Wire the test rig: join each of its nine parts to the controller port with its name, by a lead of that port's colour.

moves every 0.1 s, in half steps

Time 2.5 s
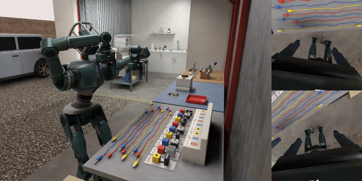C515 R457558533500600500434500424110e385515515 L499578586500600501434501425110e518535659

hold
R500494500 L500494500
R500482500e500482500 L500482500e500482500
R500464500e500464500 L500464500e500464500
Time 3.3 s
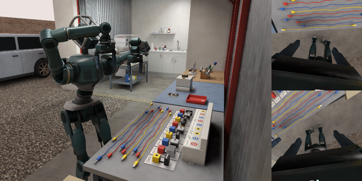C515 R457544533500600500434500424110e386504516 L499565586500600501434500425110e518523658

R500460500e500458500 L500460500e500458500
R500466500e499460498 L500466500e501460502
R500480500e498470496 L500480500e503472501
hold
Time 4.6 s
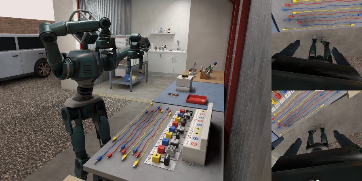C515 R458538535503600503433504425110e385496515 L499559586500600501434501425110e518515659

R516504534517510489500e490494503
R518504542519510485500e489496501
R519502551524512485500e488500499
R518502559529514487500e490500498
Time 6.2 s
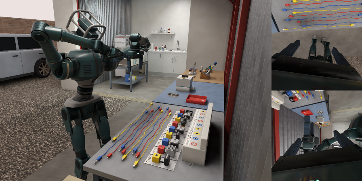C515 R480539575566541563428515567110e377495515 L499559586500600501434501425110e518515659

R563546419560592540500e511508494
R557568395558596544500
R546586378556600545500
R526604366552604547500e528514489
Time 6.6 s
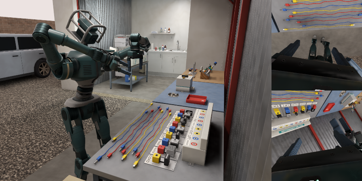C515 R490552556584544531482469593110e380497514 L499559586500600501434501425110e518516659

R501616363545604546500
R476622367534602543500
R457620373525600539500e535526486
R441612382517594536500e533532482
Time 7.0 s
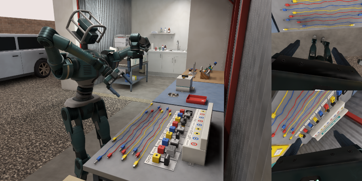C515 R486577528572567485559451564110e387502511 L499559586500600501434500425110e518515659

R426604392511588533500e533534482
R417594404504584532500e534536484
R405584417498580530500e534538486
R401572430494574531500e532538487
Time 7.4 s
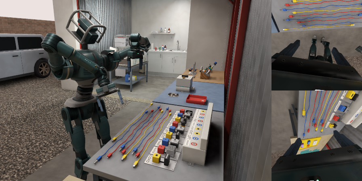C515 R465600506529583452595470506110e393509507 L499559586500600501434501425110e518516659

R397560444488568529500e529538487
R399544456486560528500e526536489
R402534466483554527500e525534491
R410524476483548527500e524534494
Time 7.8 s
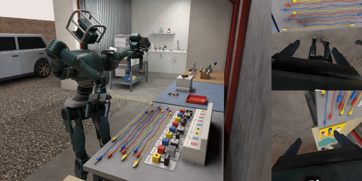C515 R443609497488579440593488466110e398517504 L499559586500600501434501425110e518515659

R418516483482544526500e520532494
R426508490481538524500e514528492
R435502494482530521500e513526495
R445498495484524517500e512522498
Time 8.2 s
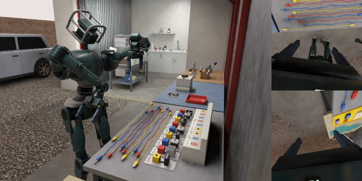C515 R428611495459566437583497444110e402523503 L499559586500600501434501425110e518515659

R455498497486520517500e510518497
R466496500489516513500e508516498
R476496502491512509500e506514499
R484496500492508506500e504508498
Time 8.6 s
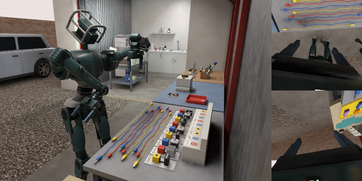C515 R421610495448558437577499436110e403527502 L499559586500600501434501425110e518516659

R491498500496504505500
hold
hold
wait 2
L497500499499500503500
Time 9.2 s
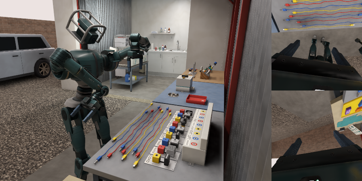C515 R420610495446556437575500434110e404527502 L499559586500600501434501425110e518515659

L491502496498500505500
L481506490496500509500e499498498
L472508486493500513500e497496499
L463506481492500518500e497496499
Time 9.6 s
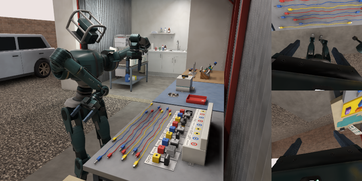C515 R420610495446556437575500434110e404527502 L496560585494600498434494425110e518515658

L455506479490500524500e499498498
L446506475489498526500e499498498
L439504471488496532500e499498498
L432498466486492537500e499498498
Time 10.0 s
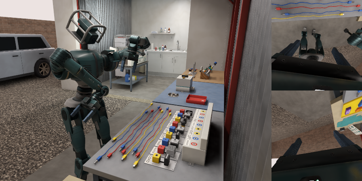C515 R420610495446556437575500434110e403527502 L484561580475596490439476425110e518515658

L428492464485490540500e501500497
L426486460485486544500e499498498
L428478455484482547500e499498498
L432470450484476550500e499500498
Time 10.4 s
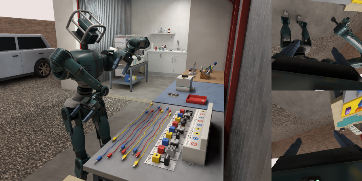C515 R420610495446556437575500434110e403527502 L469558571448582477458452423110e518514657

L439462446487470552500e500500500
L452458440488464554500e499498498
L468456436490458553500e499498498
L485458431493450554500e499498498
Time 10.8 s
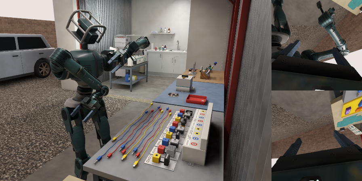C515 R420610495446556437575500434110e403527502 L458550559430556455500437422110e517514656

L507470428499444553500e498496496
L524490430506440549500e499498494
L538518436513436545500e499498489
L549550447521434539500e498498483
